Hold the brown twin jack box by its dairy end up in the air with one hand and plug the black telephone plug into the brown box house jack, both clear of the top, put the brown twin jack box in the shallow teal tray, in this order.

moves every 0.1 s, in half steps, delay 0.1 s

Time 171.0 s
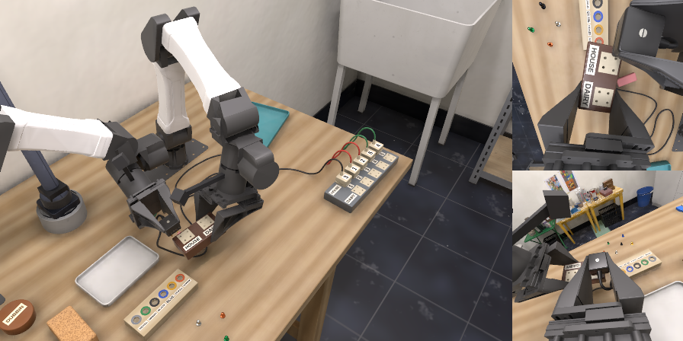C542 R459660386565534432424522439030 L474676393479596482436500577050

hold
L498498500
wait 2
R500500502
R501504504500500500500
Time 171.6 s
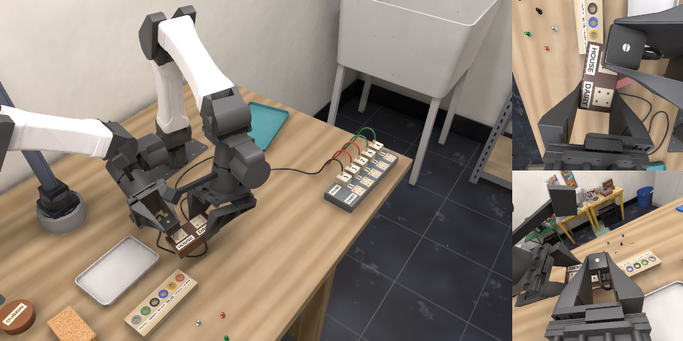C542 R459660386565534432424522439030 L472676393478596482436500577050

R505512507
R508518510500500502500
R509516508
R509508506
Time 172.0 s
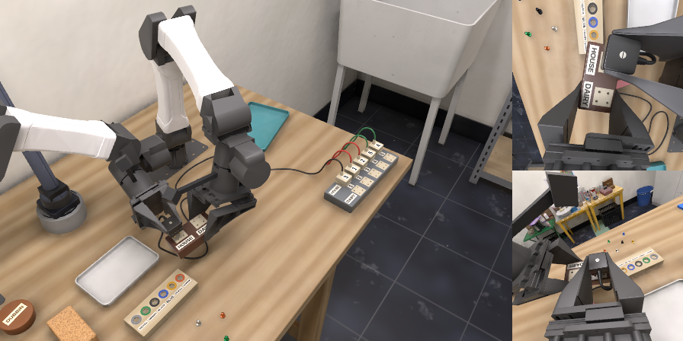C542 R460663388564534431424521439030 L472676393478596482436500577050

R506504503
hold
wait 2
R502502498
R502504498
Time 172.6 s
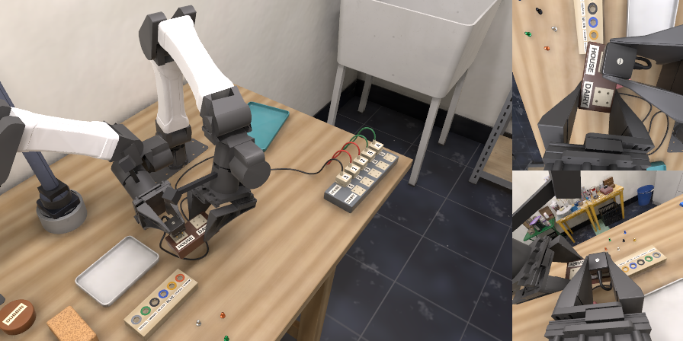C542 R461663388564534431424522439030 L472676393478596482436500577050

R502508498500498502500
R502508500
R502508500
R502508500
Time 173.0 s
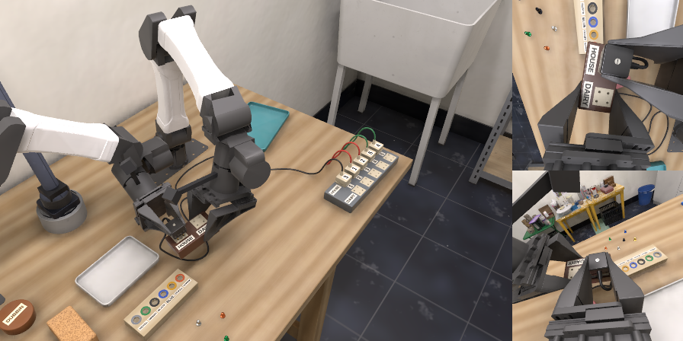C542 R462665388564535432424521439030 L472676393478596483436500577050

R502510500
R502512500502500502500
hold
hold
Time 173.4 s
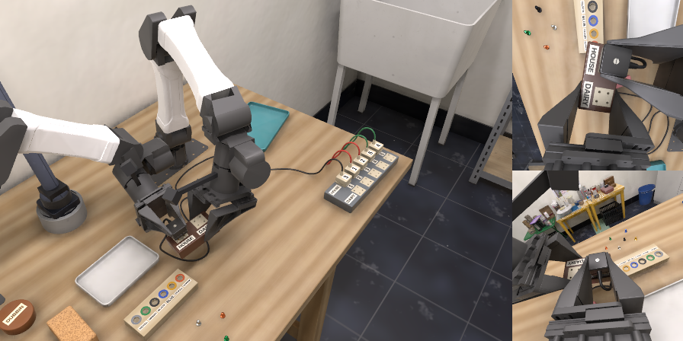C542 R462665388565534432424522439030 L472676393479596483436499577050

R500520502505500507500 L494490491495500505500
R499532504510500510500 L489484486491500506500
R499540504514500513500 L485478483488500510500
R497546504515500515500 L483474480486500511500
R497546506 L482474478
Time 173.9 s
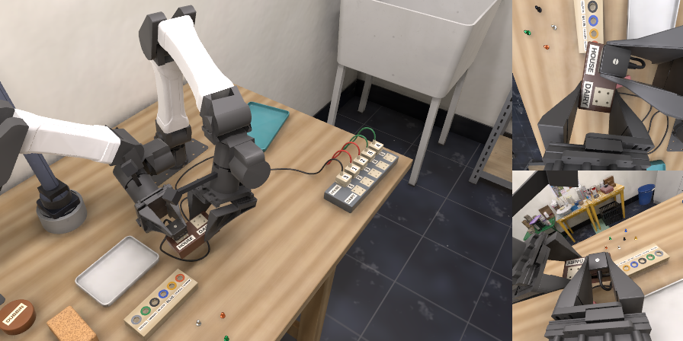C542 R462667388565536432424522439030 L472676393478596483436500577050

L482476478486500511500
R497540504 L483478480
R497534504 L485480483488500512500
R498518502507500507500 L492490490493500507500
